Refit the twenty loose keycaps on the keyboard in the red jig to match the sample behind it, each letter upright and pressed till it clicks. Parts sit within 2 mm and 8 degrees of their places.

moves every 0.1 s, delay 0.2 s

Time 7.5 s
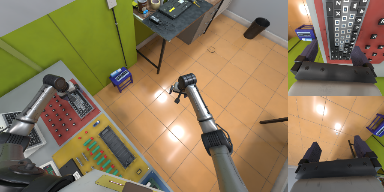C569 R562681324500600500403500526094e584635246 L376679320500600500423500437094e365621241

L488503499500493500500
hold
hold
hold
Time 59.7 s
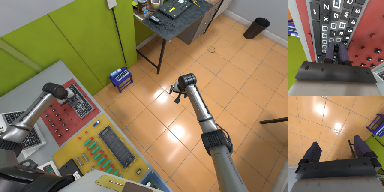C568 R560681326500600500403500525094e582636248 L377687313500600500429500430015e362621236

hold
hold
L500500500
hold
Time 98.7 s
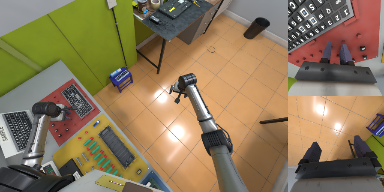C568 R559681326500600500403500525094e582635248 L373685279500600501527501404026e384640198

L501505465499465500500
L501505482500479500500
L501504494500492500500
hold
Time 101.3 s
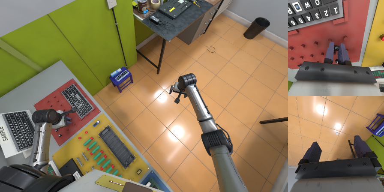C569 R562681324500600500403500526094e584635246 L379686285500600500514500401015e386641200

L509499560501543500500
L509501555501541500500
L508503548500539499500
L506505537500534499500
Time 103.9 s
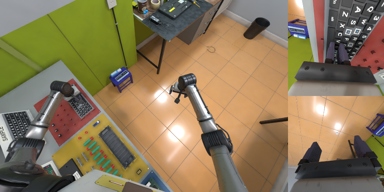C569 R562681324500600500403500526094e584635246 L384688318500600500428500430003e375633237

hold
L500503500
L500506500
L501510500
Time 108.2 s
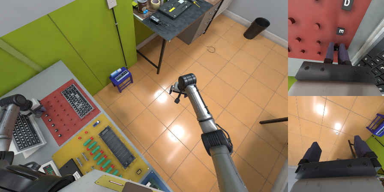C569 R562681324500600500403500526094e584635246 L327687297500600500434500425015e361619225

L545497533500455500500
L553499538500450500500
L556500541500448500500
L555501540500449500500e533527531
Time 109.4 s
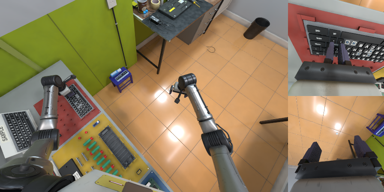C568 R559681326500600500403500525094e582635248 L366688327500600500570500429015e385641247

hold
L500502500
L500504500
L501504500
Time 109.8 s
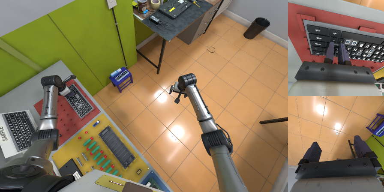C568 R559681326500600500403500525094e582636248 L366689327500600500570500429015e385641247

L501503500500500500510
L500502500500499500506
hold
L500500500500500500500
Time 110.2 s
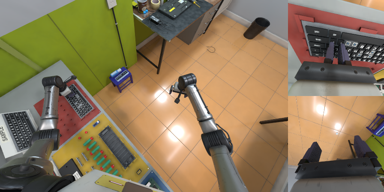C568 R559681326500600500403500525094e582636248 L366690327500600500571500429019e386641247

hold
L500498500
L500496500500500500479
L500496500
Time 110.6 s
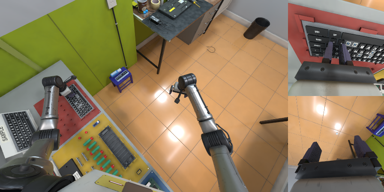C568 R559681326500600500403500525094e582636248 L366690327500600500570500429021e386641247

hold
hold
hold
L499503500
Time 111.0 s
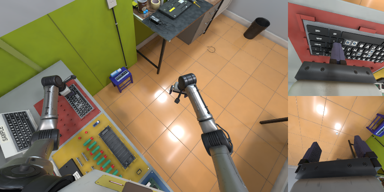C568 R559681326500600500403500525094e582636248 L366689327500600500571500429000e385641247

L499506500
L500510500
L501512500
L501513499
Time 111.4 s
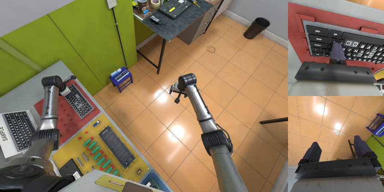C568 R559681326500600500403500525094e582635248 L366690327500600500570500429000e386641247

hold
hold
L501503499
L500495498500502500526
L493490491500514500500
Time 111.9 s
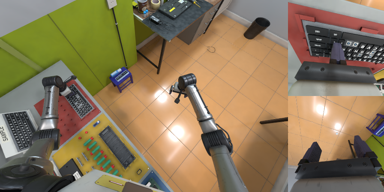C569 R562681324500600500403500526094e584635245 L369690327500600500570500428000e388641247

L483488481501527500500
L470491468500538500500e466481467
L463495458500545500500e461475460
L457498452500550500500
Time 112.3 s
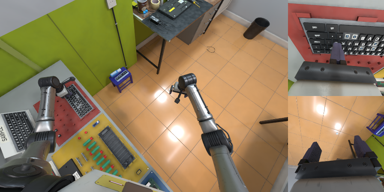C568 R559681326500600500403500525094e582635248 L360686319500600500543500410007e377637239

L455500449500551500500
L456500450500551500500
L460501454500549500500
L468502464500543500500
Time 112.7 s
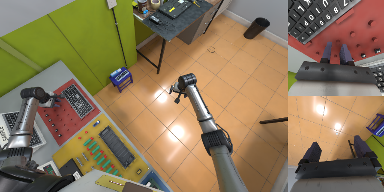C569 R562681324500600500403500526094e584635246 L345686299500600500471500404026e365624221

L477504475500535500500
L488504487500521500500
L496504495
hold
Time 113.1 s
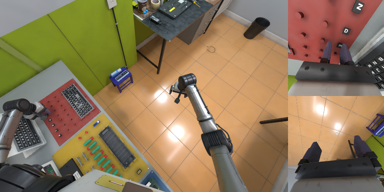C569 R562681324500600500403500526094e584635246 L335687288500600501430501428026e360617214

hold
hold
L500504500
L501508500499500500500
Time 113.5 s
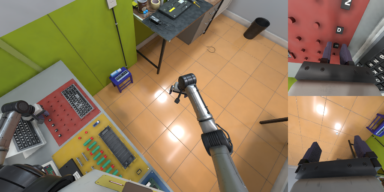C569 R562681324500600500403500526094e584635245 L334687287500600500429500430026e360617213

L501508500
L500504501500500501484
L499502500
hold
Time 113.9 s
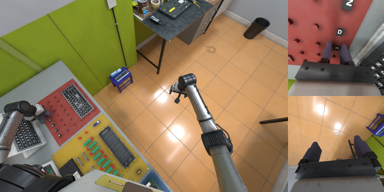C569 R562681324500600500403500526094e584635246 L334690288500600500428500430026e361618215

hold
hold
hold
L500499500
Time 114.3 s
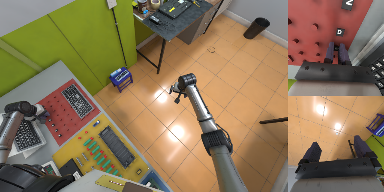C569 R562681324500600500403500526094e584635246 L334690288499600500428500430015e361618215

L500495500500500499494
L502490500
L509490502
L518493505
L531496509
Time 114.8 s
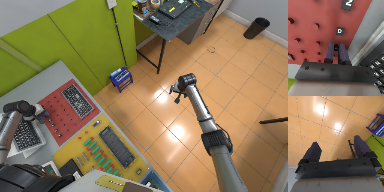C569 R562681324500600500403500526094e584635246 L335687287500600500428500430015e360617213

L541496512
L550498515
L555499516
L558500517
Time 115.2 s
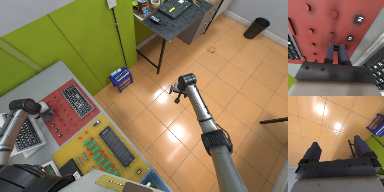C569 R562681324500600500403500526094e584635246 L351685292500600500429500430015e362620214

L557501516
L553502515
L547503513
L536505510
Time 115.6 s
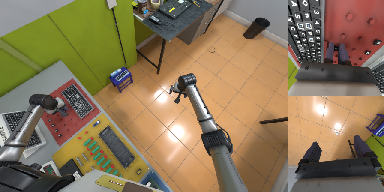C569 R562681324500600500403500526094e584635246 L372686298500600500429500430015e367627219

L525506507
L512505504
L504504501
hold
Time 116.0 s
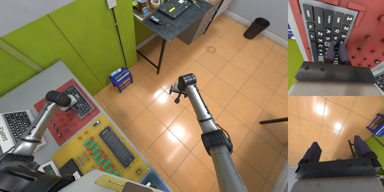C569 R562681324500600500403500526094e584635245 L386688302500600500428500430015e371631223

hold
hold
L500502500
L500504500
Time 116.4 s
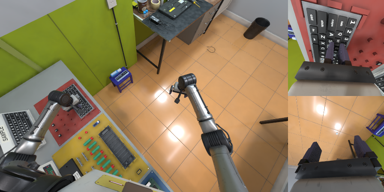C569 R562681324500600500403500526094e584635246 L386688302500600500428500430015e371631223

L500504500500501501500
L500502500500501501510
L500501500500500500506
hold
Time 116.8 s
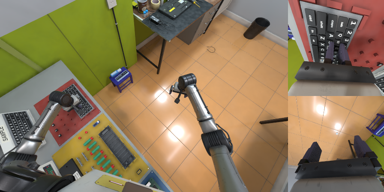C569 R562681324500600500403500526094e584635246 L386690302499600500428500431015e371632223

L500500500
hold
hold
hold
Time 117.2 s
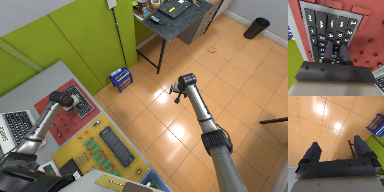C569 R562681324500600500403500526094e584635246 L386690302500600500428500430021e371632223

L500498500
L500495500500500500479
hold
hold
hold
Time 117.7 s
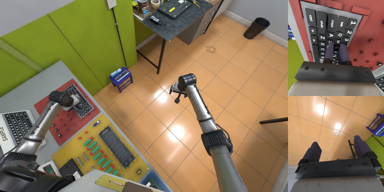C569 R562681324500600500403500526094e584635246 L386689302500600500428500430008e371631223

hold
L500503500
L500507500
L500510500
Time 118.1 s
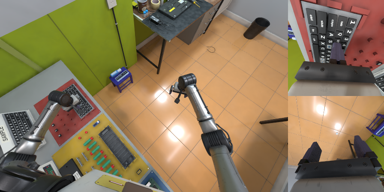C569 R562681324500600500403500526094e584635246 L386689302500600500428500430000e371631223

L500512500
L500512500
hold
hold
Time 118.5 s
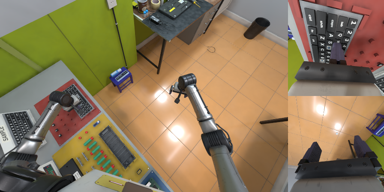C569 R562681324500600500403500526094e584635246 L386690302500600500428500430000e372632223

L500503500
L499495499500498501526
L490489495500487500500
L478487489501473500500
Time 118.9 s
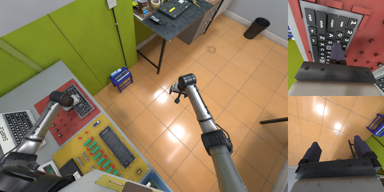C569 R562681324500600500403500526094e584635245 L386689302500600499429499430000e371632223

L464492481500462500500
L455496475500455500500
L447499472500450500500e508504473
L442500470500448501500
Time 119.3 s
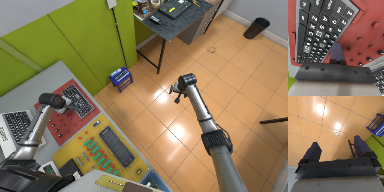C569 R562681324500600500403500526094e584635245 L370685294501600500480500402000e373633214

L443501471499450501500
L449502473500452500500
L460503479500457500500
L471504485500465501500
